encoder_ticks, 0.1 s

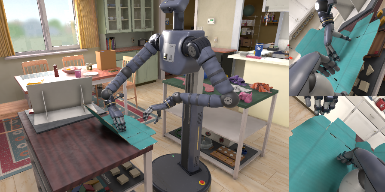R joints 46 16 -67 66 85 -60 -69, 496 10 834, 0 4 -100, -17 98 4, 96, tips 14 -14 122, 21 104 125, 3 104 125, -13 105 122, -28 100 105. L joints -16 40 -53 127 -47 -50 56, 322 105 870, 44 4 -90, -82 43 -38, 49, tips 15 -15 124, 21 -79 126, 4 -79 125, -12 -80 122, -28 -82 109. Torso joints 812. Base. Camera 901 1135 1468, -44 -83 -34, -88 47 -2
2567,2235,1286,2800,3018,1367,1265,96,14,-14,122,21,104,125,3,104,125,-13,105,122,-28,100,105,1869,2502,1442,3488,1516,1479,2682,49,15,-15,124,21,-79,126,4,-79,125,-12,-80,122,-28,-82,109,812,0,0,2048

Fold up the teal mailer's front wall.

2558,2225,1287,2768,3029,1367,1235,89,15,-3,125,21,105,125,4,105,125,-13,105,122,-28,103,103,1810,2472,1465,3414,1335,1603,2866,49,15,-14,124,21,-79,126,4,-78,125,-12,-80,122,-28,-82,109,810,0,0,2048
